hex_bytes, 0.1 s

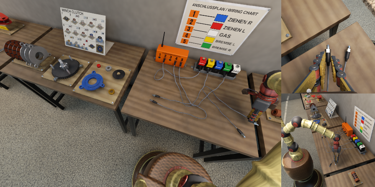R 631 655 235, 24 94 -26, -75 0 -66, 13. Base. Camera 736, 0 85 52, 100 0 0

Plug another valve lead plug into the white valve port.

7DE7AF7A5853815725FFF800800800
